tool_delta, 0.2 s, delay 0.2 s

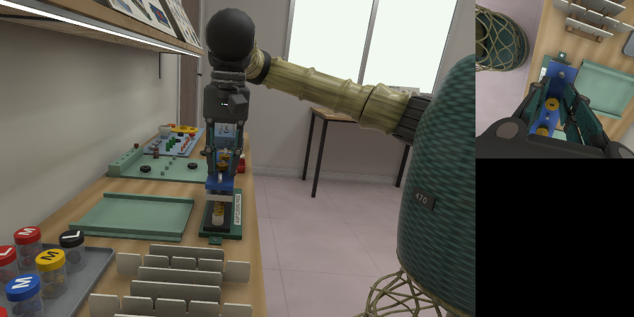R -16 179 534, 0 100 1, -100 0 1, 28. Base. Camera 315, 2 30 95, 100 -7 0

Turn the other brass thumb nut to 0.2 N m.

R463495500499500500499 B500500500
